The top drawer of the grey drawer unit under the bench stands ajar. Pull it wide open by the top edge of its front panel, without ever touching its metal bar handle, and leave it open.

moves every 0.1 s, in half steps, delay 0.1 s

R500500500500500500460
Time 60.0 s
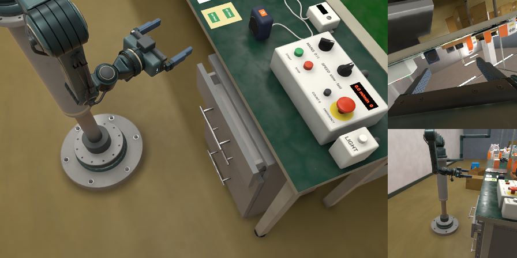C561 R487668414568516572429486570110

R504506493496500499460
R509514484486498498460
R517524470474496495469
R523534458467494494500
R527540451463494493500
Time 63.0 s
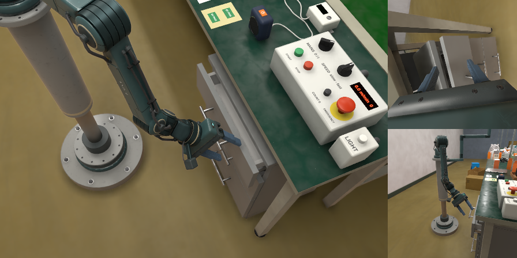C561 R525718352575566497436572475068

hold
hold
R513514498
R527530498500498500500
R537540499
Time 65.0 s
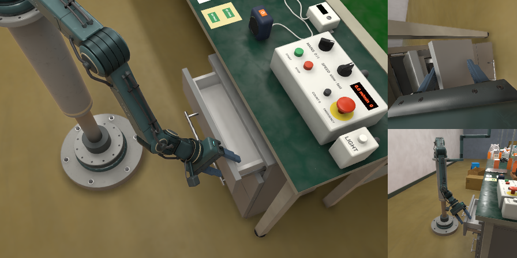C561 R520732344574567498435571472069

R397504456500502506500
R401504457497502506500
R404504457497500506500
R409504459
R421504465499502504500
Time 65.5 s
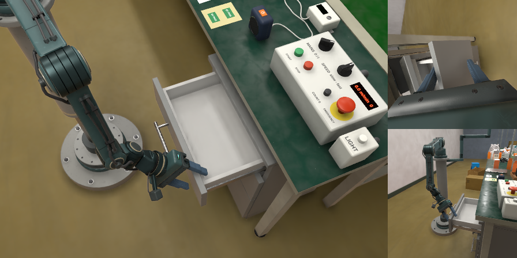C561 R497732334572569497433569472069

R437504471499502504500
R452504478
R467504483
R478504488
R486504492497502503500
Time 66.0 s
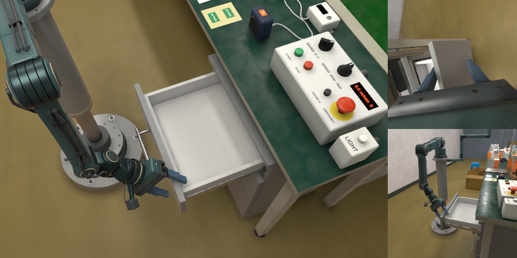C561 R486732330572570497432568472069

hold
R496504496
hold
hold
R494484497499500501540
R487462496499500501540
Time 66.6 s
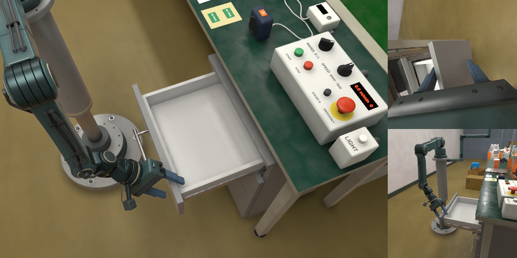C561 R484731330571570496432567472068

R479432499500500500540
R472418501501500501540
R470416502500500500535
R473430502
R479450502
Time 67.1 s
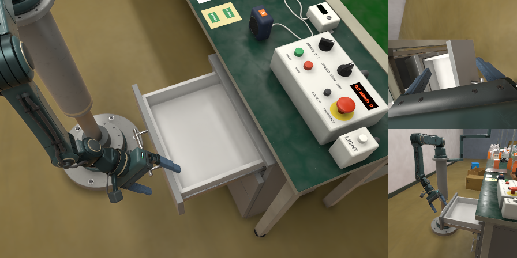C561 R478713330571571495431567471108

R485466502
R492484500
hold
R500500500
hold
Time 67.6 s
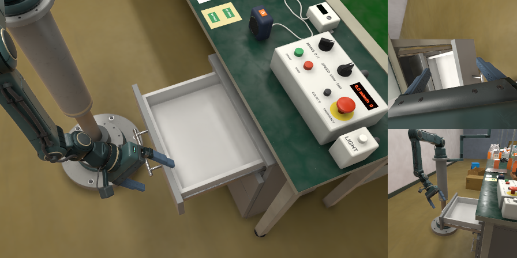C561 R476708330571570495431567471109

hold
hold
hold
hold
hold
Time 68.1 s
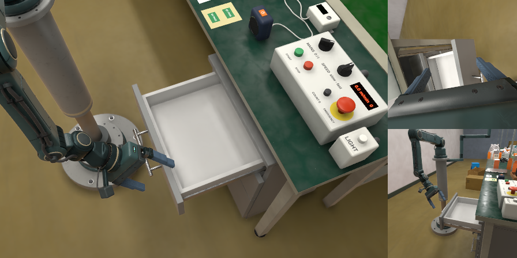C561 R476708330571570496431567471109

done
